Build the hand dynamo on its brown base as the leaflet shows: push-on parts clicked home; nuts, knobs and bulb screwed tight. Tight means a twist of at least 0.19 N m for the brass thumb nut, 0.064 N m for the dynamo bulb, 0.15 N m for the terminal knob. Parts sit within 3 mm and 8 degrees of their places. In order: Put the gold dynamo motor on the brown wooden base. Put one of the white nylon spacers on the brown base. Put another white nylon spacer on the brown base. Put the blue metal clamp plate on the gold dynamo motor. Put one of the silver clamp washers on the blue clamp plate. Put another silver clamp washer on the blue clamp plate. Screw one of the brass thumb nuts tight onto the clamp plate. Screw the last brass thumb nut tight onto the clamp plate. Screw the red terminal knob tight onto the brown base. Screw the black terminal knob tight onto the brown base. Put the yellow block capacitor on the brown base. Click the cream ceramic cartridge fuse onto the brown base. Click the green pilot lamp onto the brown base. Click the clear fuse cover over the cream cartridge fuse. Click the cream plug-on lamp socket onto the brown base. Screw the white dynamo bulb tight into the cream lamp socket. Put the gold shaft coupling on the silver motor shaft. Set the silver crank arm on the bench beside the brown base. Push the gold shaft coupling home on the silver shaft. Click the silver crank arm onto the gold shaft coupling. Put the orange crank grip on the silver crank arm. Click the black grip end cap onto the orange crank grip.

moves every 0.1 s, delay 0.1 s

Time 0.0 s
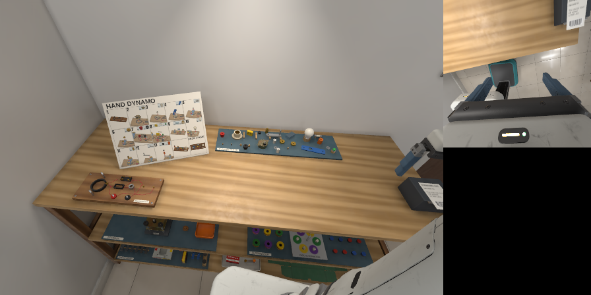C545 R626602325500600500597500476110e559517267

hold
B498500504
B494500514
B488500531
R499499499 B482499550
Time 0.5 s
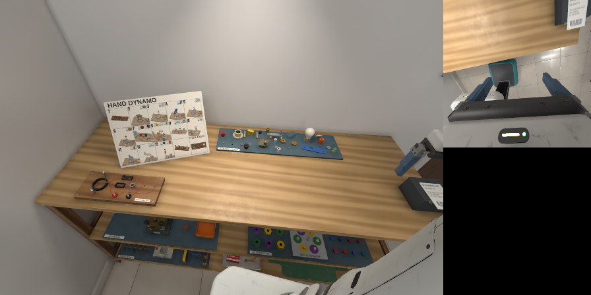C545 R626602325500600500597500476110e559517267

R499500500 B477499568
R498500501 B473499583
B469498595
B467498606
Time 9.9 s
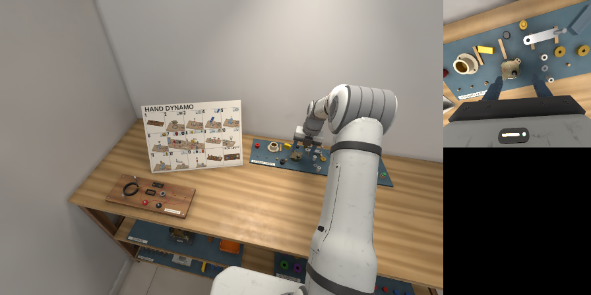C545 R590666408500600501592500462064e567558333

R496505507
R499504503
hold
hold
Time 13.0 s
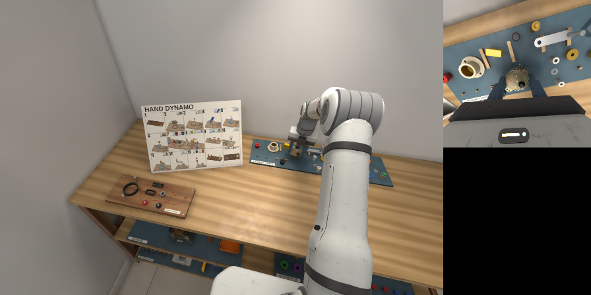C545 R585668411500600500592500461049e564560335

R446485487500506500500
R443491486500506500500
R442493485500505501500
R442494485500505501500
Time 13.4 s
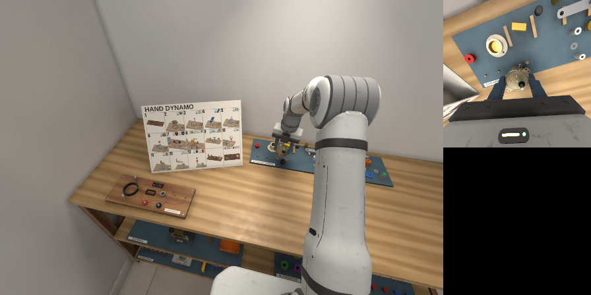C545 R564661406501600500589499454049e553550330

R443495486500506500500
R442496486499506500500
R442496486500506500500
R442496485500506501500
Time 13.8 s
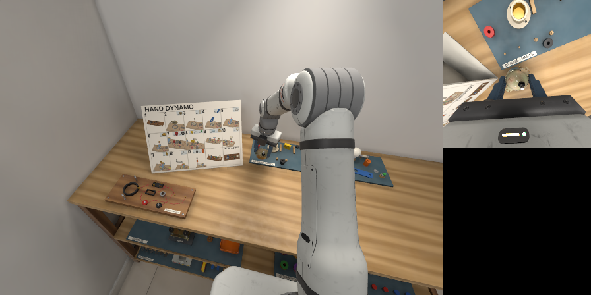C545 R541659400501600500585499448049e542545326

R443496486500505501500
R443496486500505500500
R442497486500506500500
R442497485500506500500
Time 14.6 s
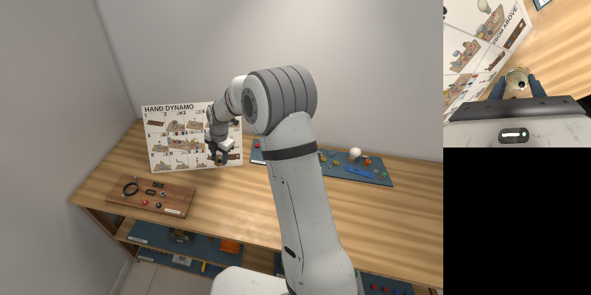C545 R494657389500600500576500435049e519543319

R442497485500506500500
R442498485500506501500
R442498486500505501500
R443498486500505500500
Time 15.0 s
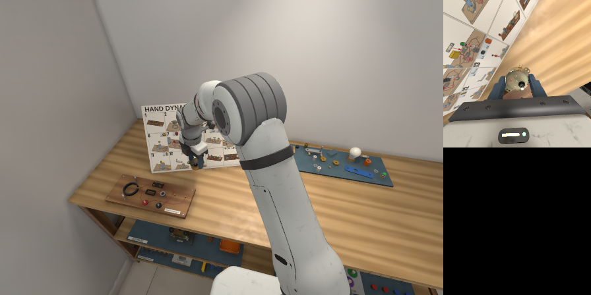C545 R470656383501600500570500429049e508545316

R443498486500506500500
R442498485500506501500
R442499486500506501500
R442500486500506500500
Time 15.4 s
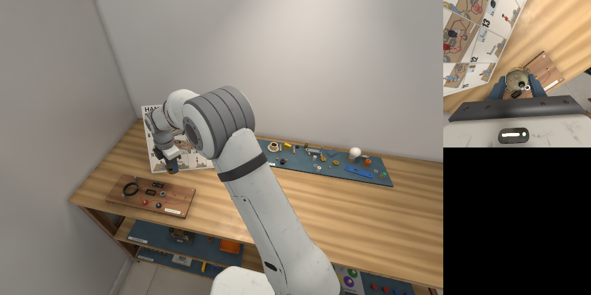C545 R447655377501600500564500423049e496550314

R442501486500506500500
R443502485500505501500
R445505486500505501500
R449510487500505500500
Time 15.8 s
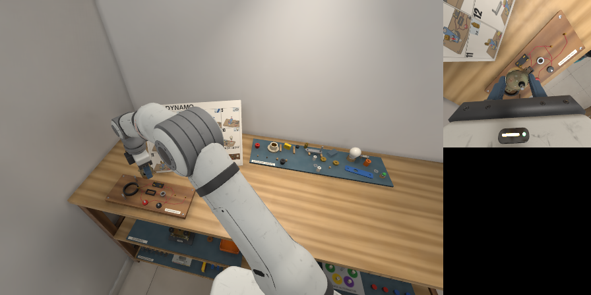C545 R423656372501600500558500418049e484560312

R459516490500504500500
R475518494
R489514498500501501500
hold
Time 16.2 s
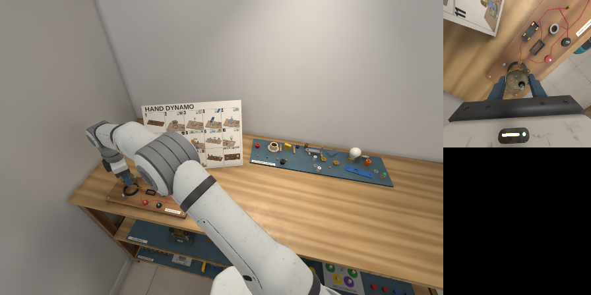C545 R407661367501600500553499415049e474572312

hold
R501499499
hold
hold
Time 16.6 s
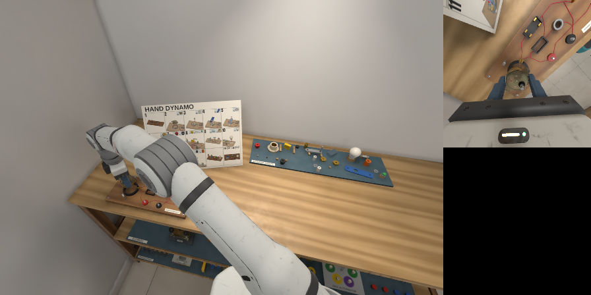C545 R406663367500600500553500415049e473573312

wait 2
R500505499
R500511498
R500515497
R500515498500500501500
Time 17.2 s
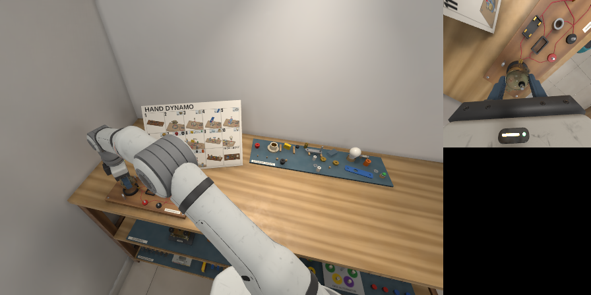C545 R406665367500600500553500415049e472574312

R500512499
R500508500
R500506500
R500505500
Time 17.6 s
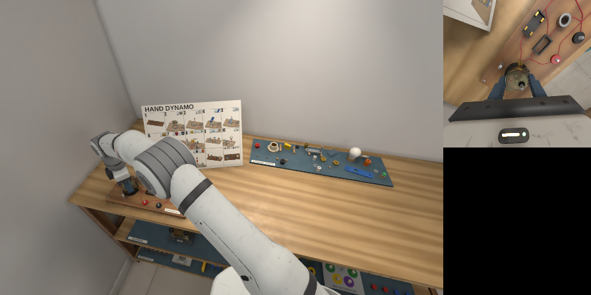C545 R406670366499600500553500415049e472576312

R501506500
R500507500
hold
R500502500
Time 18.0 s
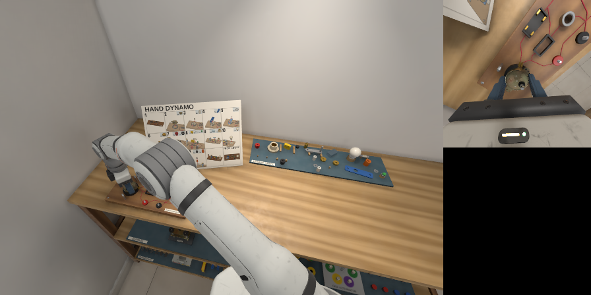C545 R406673366500600500553500415049e471577313

hold
hold
R500501500500500500510
R500501500500500500508
hold
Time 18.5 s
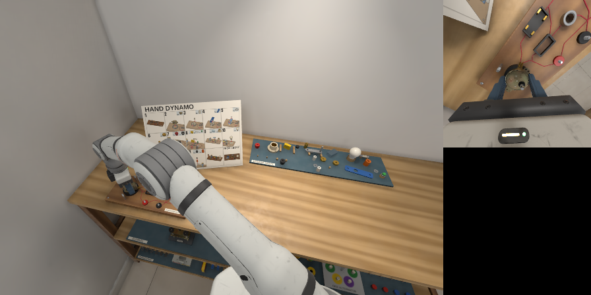C545 R406673367500600500553500415053e471577313

hold
R500495499
R500486500
R505476501
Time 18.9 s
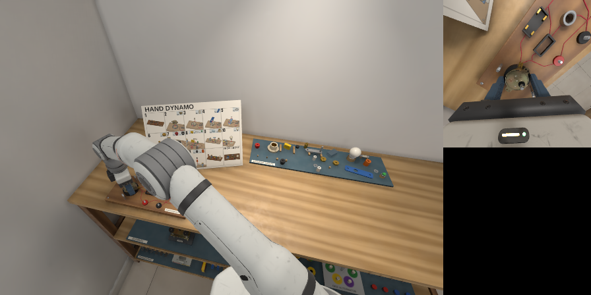C545 R406673366499600500553500415057e471577313

R515468502500499500500
R530469504500498500500
R544477506500496500500
R554488507500495500500
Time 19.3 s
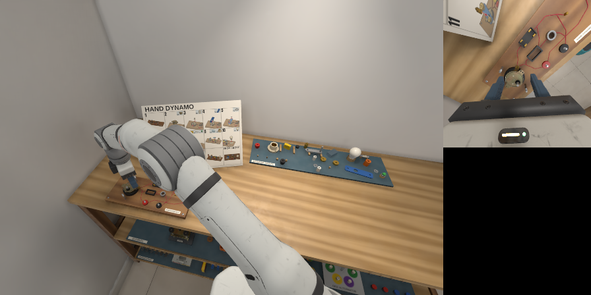C545 R414661368499600500554500416057e476568312

R557494507500495499500
R558496507500496499500
R557498507500496499500
R558498508500496500500
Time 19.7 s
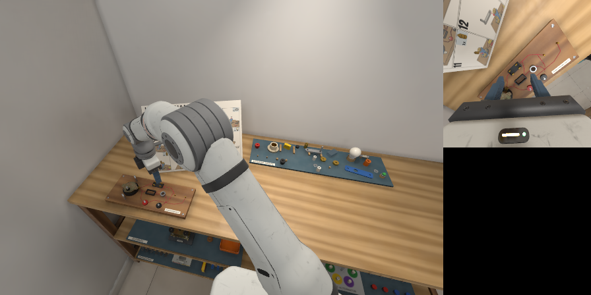C545 R437659370500600500560500420057e489554312

R558499508500495500500
R557499508500495500500
R557500507500495499500
R557500507500496499500
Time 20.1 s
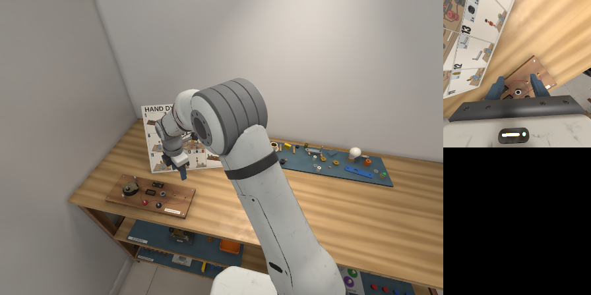C545 R460659373499600500565501424057e501545312

R558500507500496499500
R558500508500495500500
R557500508500495500500
R557501508500495500500
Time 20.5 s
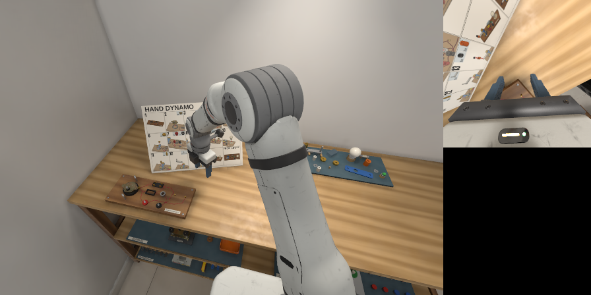C545 R483659376499600500570501429057e513540313

R557501507500496499500
R557501507500496499500
R557500507500495499500
R558501507500495500500
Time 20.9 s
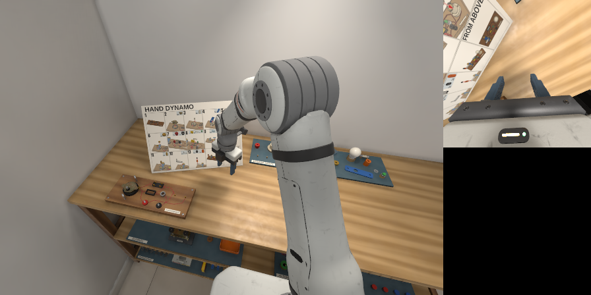C545 R507659379499600500574501433057e524537314

R558501508500495500500
R557501508500496499500
R557501508500496499500
R557502507500495499500
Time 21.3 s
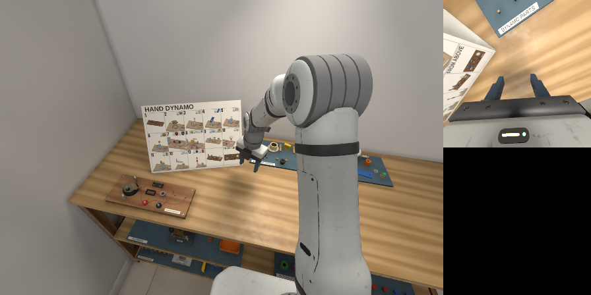C545 R530660382500600500579500438057e536537316

R558502507500495500500
R557502507500496500500
R557501508500496499500
R557501508500495499500
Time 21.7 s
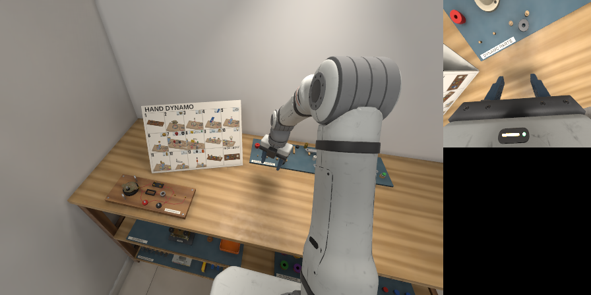C545 R553661385499600500582501443057e547538318

R557502507500495499500
R558503507500496500500
R557503508500496500500
R557504507500495500500
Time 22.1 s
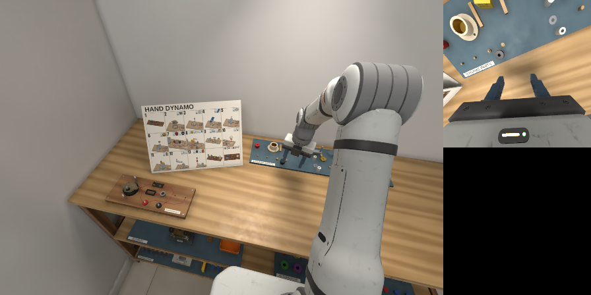C545 R577661388499600500586500449057e558542320

R557505507501495499500
R555508507500496499500
R551511507500496499500
R540514506500497500500
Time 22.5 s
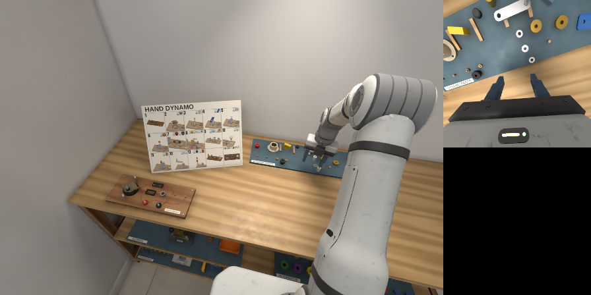C545 R599664391500600500589500455057e570548323

R526516503501498500500
R512512501
R504506500
R501501500500500499500
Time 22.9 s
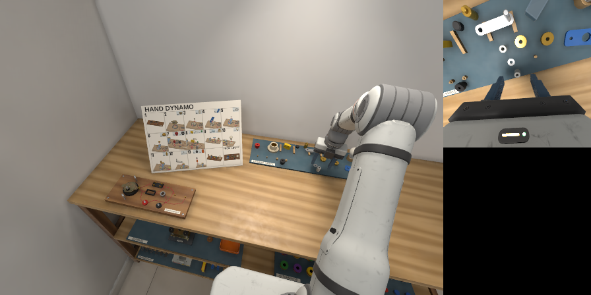C545 R609669392499600500590501457057e577554326

hold
hold
hold
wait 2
R499504500500500500472
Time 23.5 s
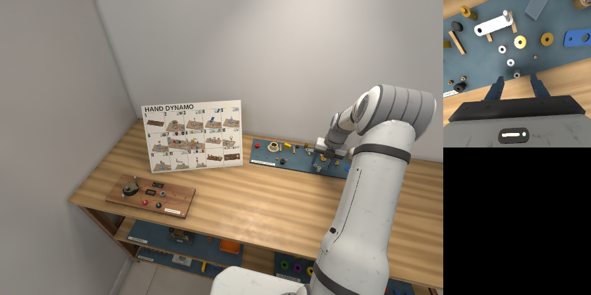C545 R609670392500600500590500457057e577555326

R499509500
R499515500
R500516500
R500514500
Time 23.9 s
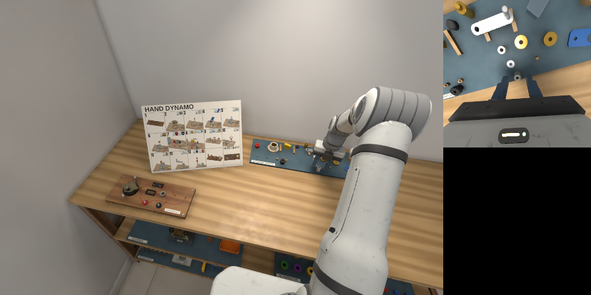C545 R609674393500600500590500457034e578556327

R500511500
R500507500
hold
hold
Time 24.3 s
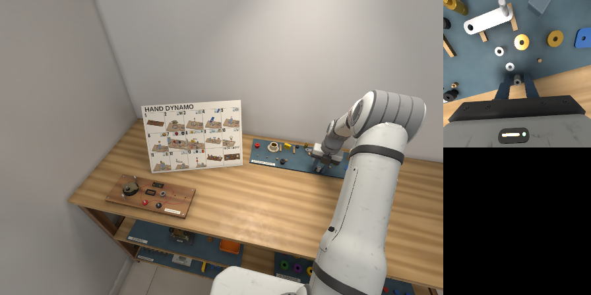C545 R609678393500600500590500457029e579559329

hold
hold
R500499500500500500496
hold
R500499499500500500496
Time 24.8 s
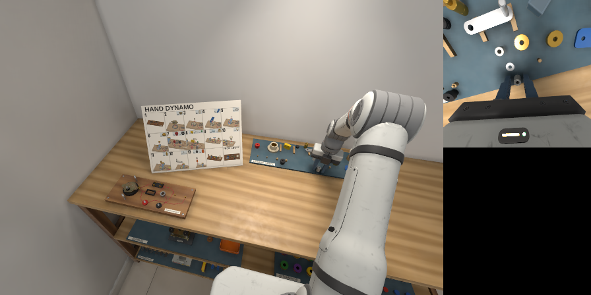C545 R609678393500600500590500457025e579559329

R500500499
R500500500500500500496
hold
R500500500500500500496
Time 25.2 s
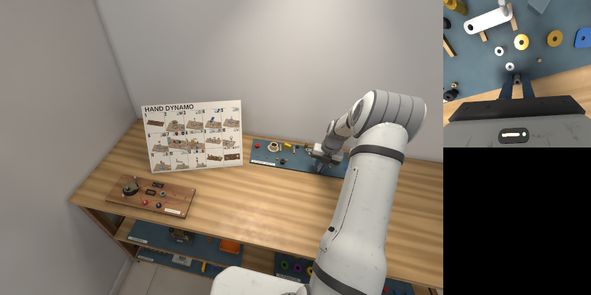C545 R609678393500600500590500457019e579559329

hold
R500500499500500500496
hold
R500498500
R498491500
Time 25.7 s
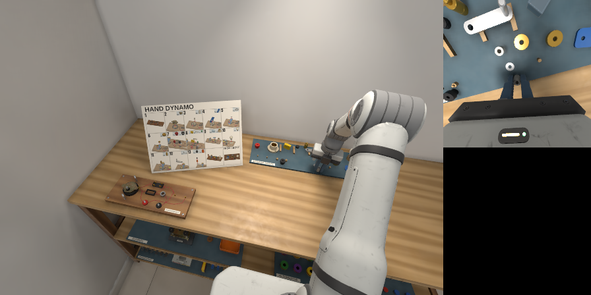C545 R609678392500600500590500457014e579559329

R493483500
R479478498500499500500
R463478497500498500500
R450482496500498500500
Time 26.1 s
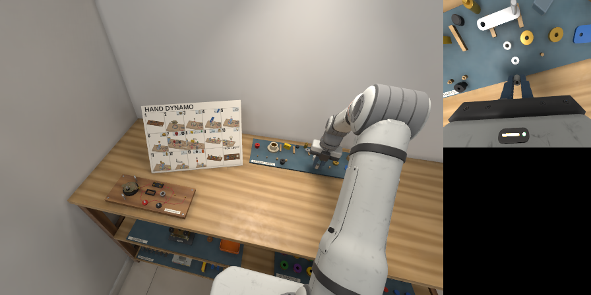C545 R603671392500600500591500458014e576555327

R444486496500498500500
R442490495500498501500
R442492495499497501500
R442494495
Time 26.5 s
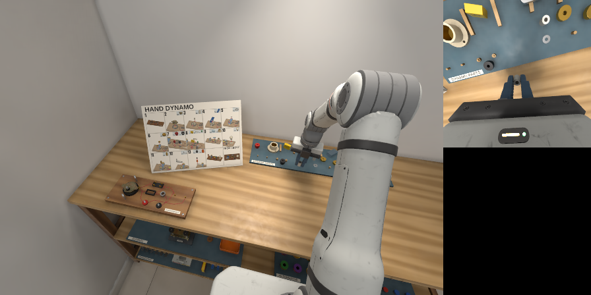C545 R581666390500600500592500460014e564546324

R441495495500498500500
R441495496500498500500
R441495495500497501500
R442495495500497501500
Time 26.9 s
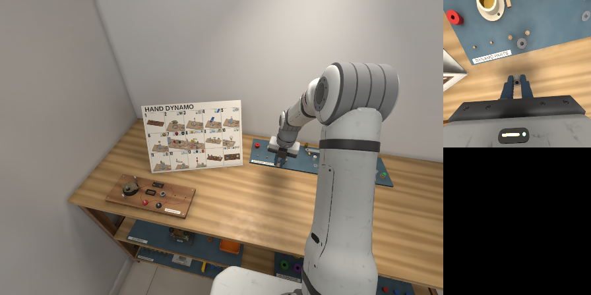C545 R557664389501600500593499463014e552542322

R442495495
R441495495500498500500
R441496496500497500500
R442496496
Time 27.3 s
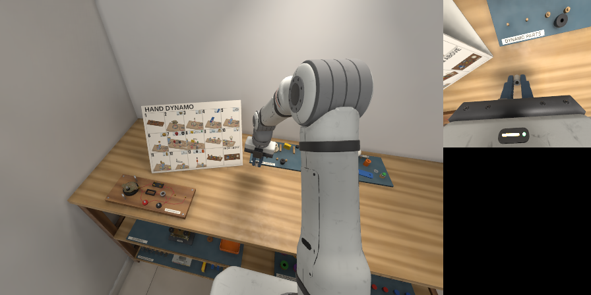C545 R533662387500600500594500467014e540540320

R442496495500498501500
R442496495500497501500
R441497495
R441497495500498500500
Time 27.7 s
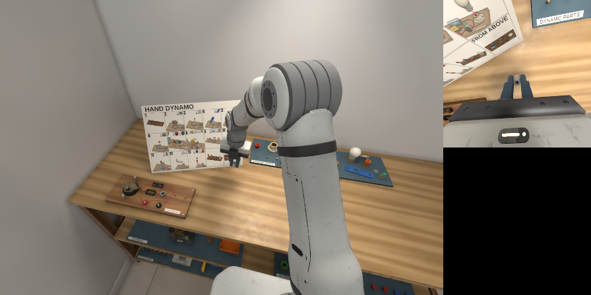C545 R510661385500600500595500470014e528540318

R441496495500498500500
R442496495500497501500
R442497496500497501500
R442497496
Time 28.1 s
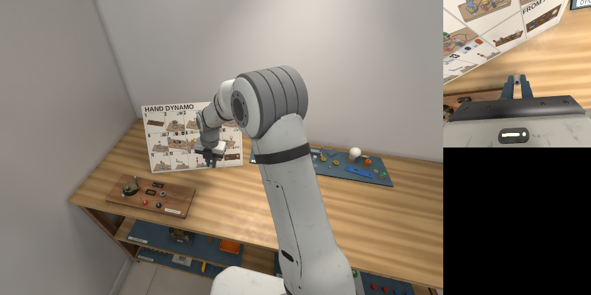C545 R486659383500600500596500473014e516542317

R441497495500498500500
R441497495500497500500
R442498495
R442498496500498501500
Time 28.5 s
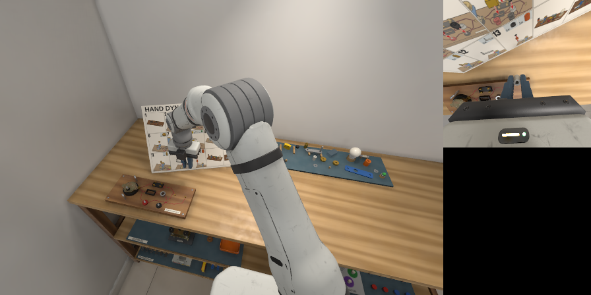C545 R462658381501600500597499477014e505547317

R442498495500498501500
R441498495500497501500
R441499495500497500500
R441501495500497500500
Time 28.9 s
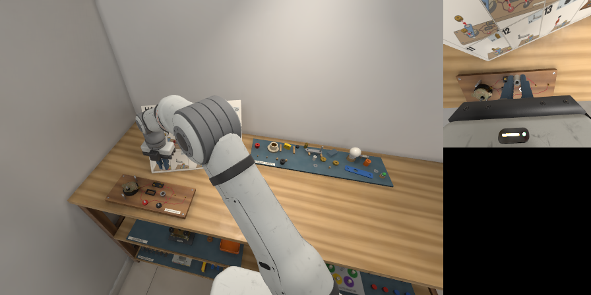C545 R438657379500600500598500480014e493555316

R442503495
R445508495500498501500
R452512496500498501500
R467516498
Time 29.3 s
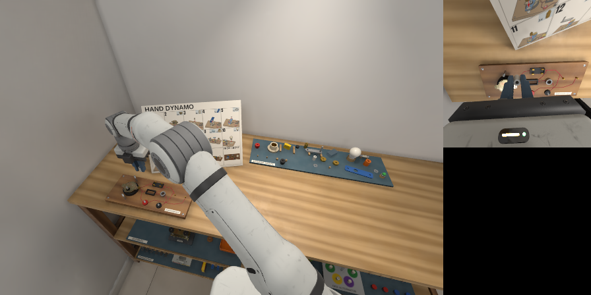C545 R415659378500600500599499483014e480569317

R482516499
R494511500
hold
hold
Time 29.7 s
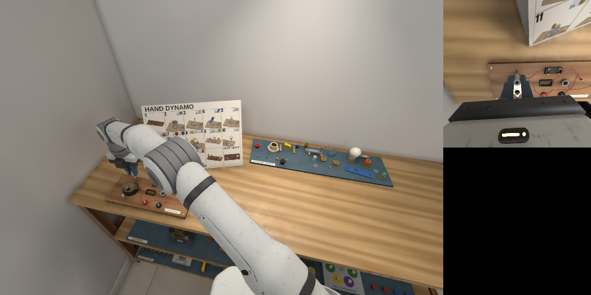C545 R408664377500600500599500483014e474580317

hold
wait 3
R499502500
R499504500
R499506500
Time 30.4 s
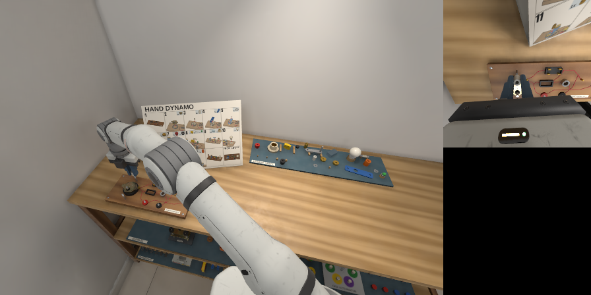C545 R408665377500600500599500483014e474580317

R500505500
R500506500
R500507500
R500510500
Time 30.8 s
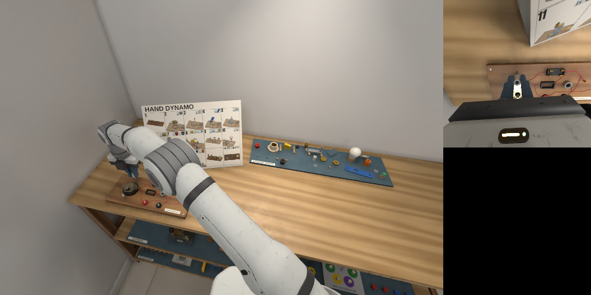C545 R408667377500600500599500483014e473581318

R500511500
R500513500
R500513500501500500500
R500512500
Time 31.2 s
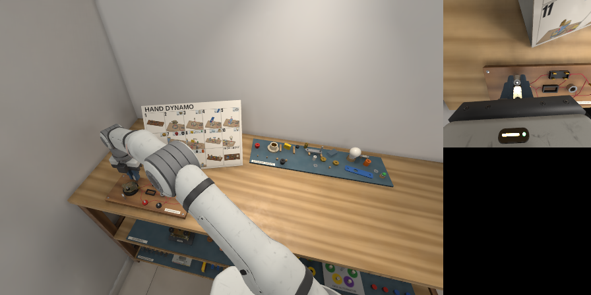C545 R408672377500600500599500483014e473584318

R500509500
R500506500
R500502500
hold
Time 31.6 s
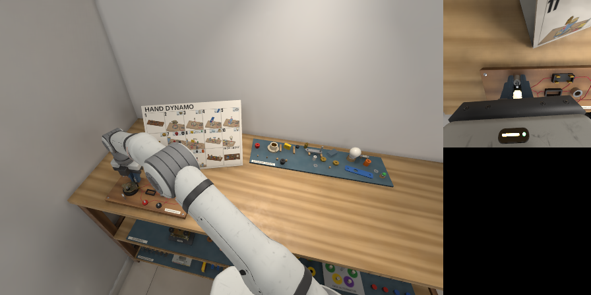C545 R408675377500600501599500483014e472585318

hold
R500501500500500500515
hold
hold
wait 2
